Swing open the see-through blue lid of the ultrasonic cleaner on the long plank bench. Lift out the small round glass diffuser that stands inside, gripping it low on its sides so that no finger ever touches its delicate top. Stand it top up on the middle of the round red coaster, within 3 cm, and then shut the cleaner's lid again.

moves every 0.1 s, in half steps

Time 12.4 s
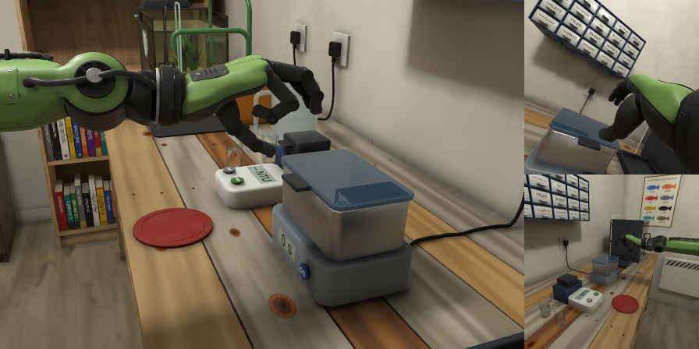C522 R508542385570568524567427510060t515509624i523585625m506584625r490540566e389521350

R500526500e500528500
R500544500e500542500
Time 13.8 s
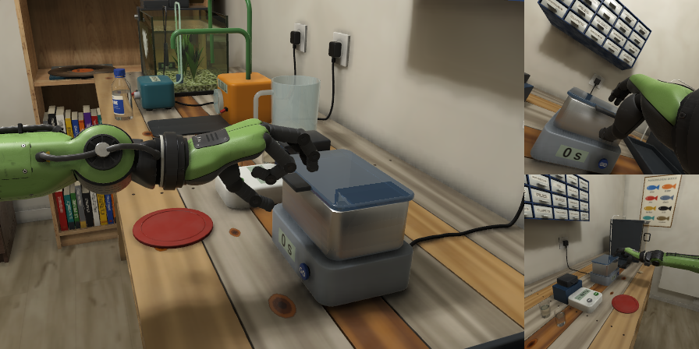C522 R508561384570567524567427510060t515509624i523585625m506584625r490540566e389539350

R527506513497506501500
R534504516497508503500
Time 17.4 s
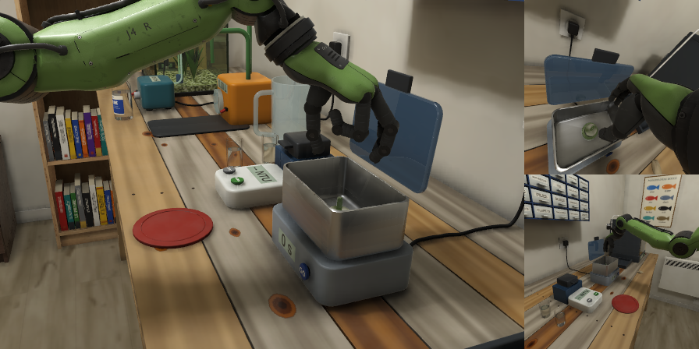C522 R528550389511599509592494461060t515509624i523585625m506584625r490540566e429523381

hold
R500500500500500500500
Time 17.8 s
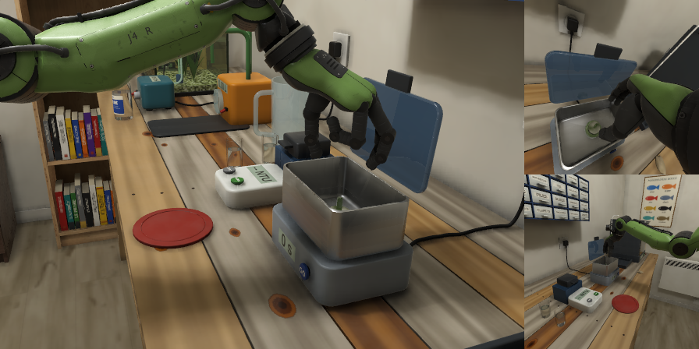C522 R527553390510599512591496459060t515509624i523585625m506584625r490540566e429523381

R502516505504502502500
R504534512506504500500
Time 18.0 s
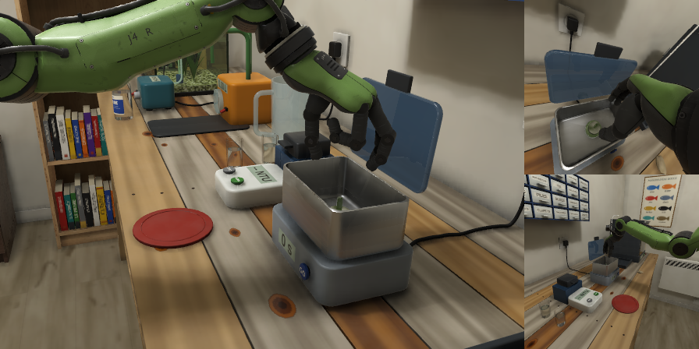C522 R528554391509599512591497458060t515509624i523585625m506584625r490540566e429523382

R504548512508504501500
R501556507506504502500
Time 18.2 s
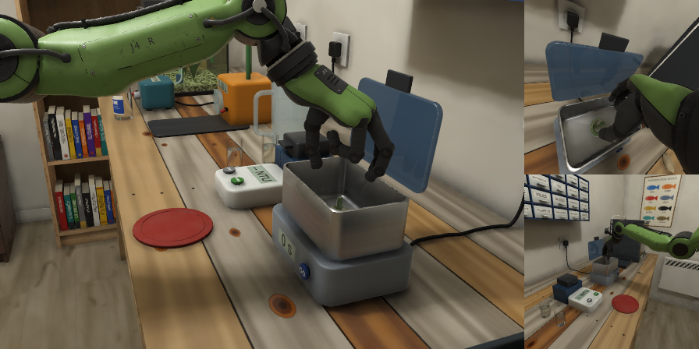C522 R528559392509598515590498457060t515509624i523585625m506584625r490540566e429524383

R499560502504502502500
R497558501
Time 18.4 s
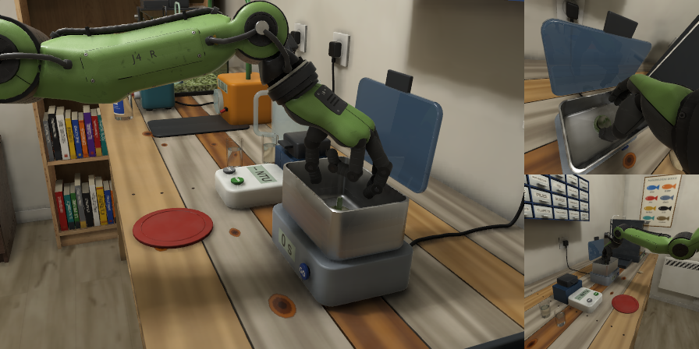C522 R528565393508598516590500456060t515509624i523585625m506584625r490540566e428524384

R498552499502500501500
R500542500
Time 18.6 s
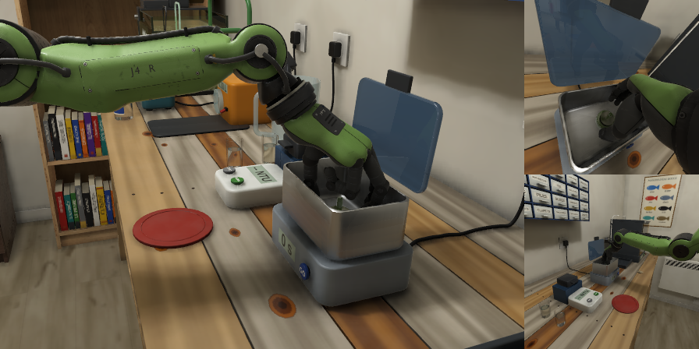C522 R528569393508598517590500456060t515509624i523585625m506584625r490540566e428525384

R502530501500498500500
R500518500497496501500t500504500i500496500m500496500
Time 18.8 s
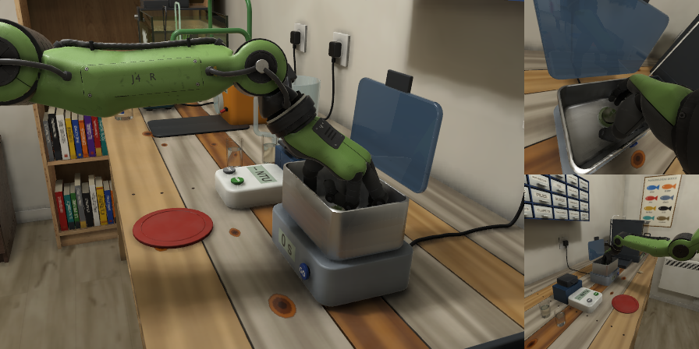C522 R528574393508598517590501456060t515509624i523585625m506584625r490540566e428525385

R500510500497496503500t500512500i500488500m500488500
R500506500t500512500i500488500m500488500
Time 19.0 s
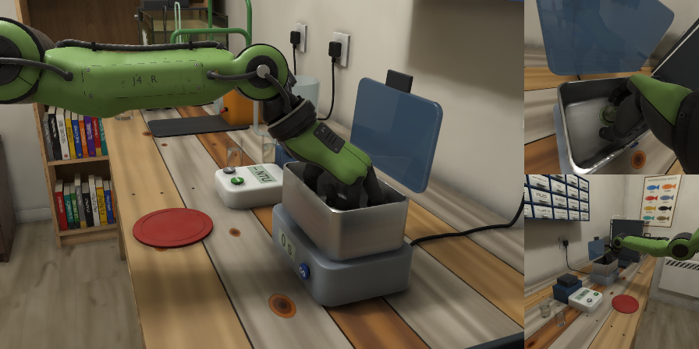C522 R528575393507598516591501458053t515513624i524581625m506580625r490540566e429524385

Rt500511500i500489500m500489500
Rt500503500i500495500m500495500
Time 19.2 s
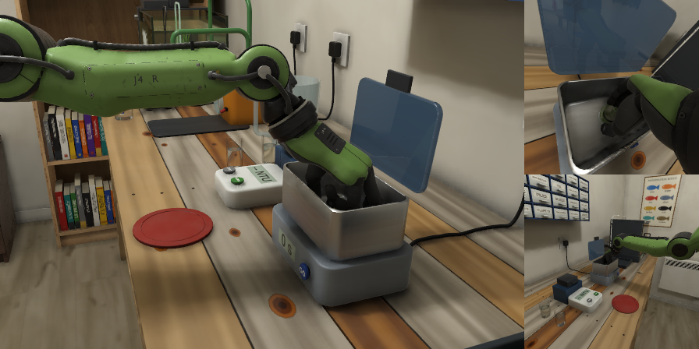C522 R528576393506598516591501458039t515519624i524573625m506574626r490540566e429524385

Rt500501500i500499500m500498500
Rt500507498i500498499m500497498r500500498
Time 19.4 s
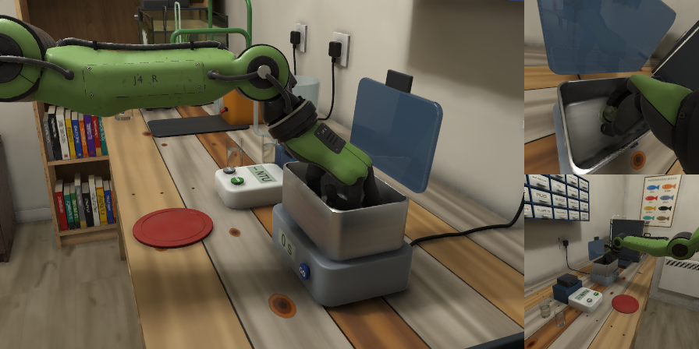C522 R528576393506598516591501458039t515518625i524572626m506573626r490540566e429524385

Rt501513497i499496499m500495498r500500497
Rt501514497i499495499m500494498
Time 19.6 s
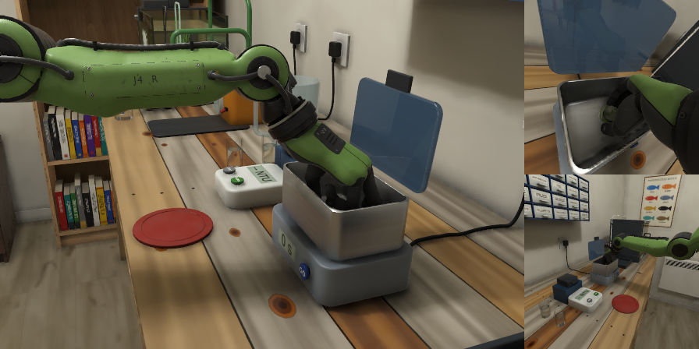C522 R528576393506599516591501458038t515520624i524572625m506573625r490540564e429524385

R499498502t501514498i499493499m500492498r500500497
R499486502r500500497
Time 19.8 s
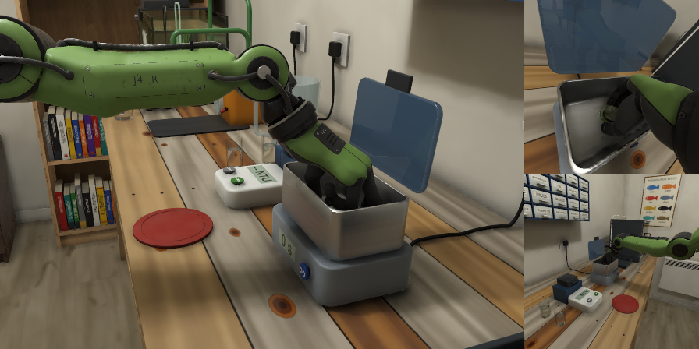C522 R528576393506599516591501458037t516521624i523572625m506573625r490540563e429524385

R499468502500502500500
R500446500r500500497
